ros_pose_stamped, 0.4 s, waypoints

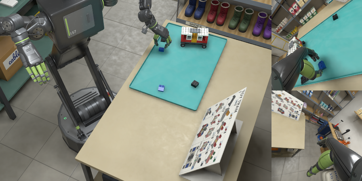R 367 -326 1263, 0 0 -100, 100 0 0, 96, tips 15 -12 123, 21 106 124, 4 106 125, -13 107 122, -28 104 102. L 235 438 869, 0 0 -100, -76 -65 0, 38, tips 15 -20 124, 24 -73 125, 6 -73 125, -10 -40 66, -21 -39 60. Base. Camera 1391 -532 2323, -52 34 -78, 58 81 -3
right_pose: {position: {x: 0.3670, y: -0.3256, z: 1.2628}, orientation: {x: -0.708, y: -0.707, z: 0.000, w: 0.001}}
right_gripper: {position: 0.0960}
right_thumb: {thumb_x: 0.0150, thumb_y: -0.0121, thumb_z: 0.1231}
right_index: {index_x: 0.0211, index_y: 0.1057, index_z: 0.1242}
right_middle: {middle_x: 0.0040, middle_y: 0.1063, middle_z: 0.1253}
right_ring: {ring_x: -0.0125, ring_y: 0.1067, ring_z: 0.1216}
right_little: {little_x: -0.0281, little_y: 0.1044, little_z: 0.1022}
left_pose: {position: {x: 0.2345, y: 0.4384, z: 0.8691}, orientation: {x: -0.909, y: 0.418, z: 0.002, w: 0.001}}
left_gripper: {position: 0.0377}
left_thumb: {thumb_x: 0.0152, thumb_y: -0.0203, thumb_z: 0.1242}
left_index: {index_x: 0.0235, index_y: -0.0729, index_z: 0.1253}
left_middle: {middle_x: 0.0061, middle_y: -0.0731, middle_z: 0.1251}
left_ring: {ring_x: -0.0096, ring_y: -0.0403, ring_z: 0.0662}
left_little: {little_x: -0.0212, little_y: -0.0394, little_z: 0.0596}
base: {forward: 0.0000, left: 0.0000, turn_left: 0.000}

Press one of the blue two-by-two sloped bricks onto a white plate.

right_pose: {position: {x: 0.3673, y: -0.3252, z: 1.2626}, orientation: {x: -0.708, y: -0.707, z: -0.001, w: 0.001}}
right_thumb: {thumb_x: 0.0149, thumb_y: -0.0120, thumb_z: 0.1231}
left_pose: {position: {x: 0.2341, y: 0.4411, z: 0.8691}, orientation: {x: -0.909, y: 0.418, z: 0.002, w: 0.001}}
left_gripper: {position: 0.0365}
left_thumb: {thumb_x: 0.0154, thumb_y: -0.0209, thumb_z: 0.1244}
left_index: {index_x: 0.0233, index_y: -0.0733, index_z: 0.1255}
left_middle: {middle_x: 0.0061, middle_y: -0.0731, middle_z: 0.1254}
left_ring: {ring_x: -0.0097, ring_y: -0.0396, ring_z: 0.0657}
left_little: {little_x: -0.0214, little_y: -0.0394, little_z: 0.0591}
base: {forward: 0.0001, left: 0.0001, turn_left: 0.000}
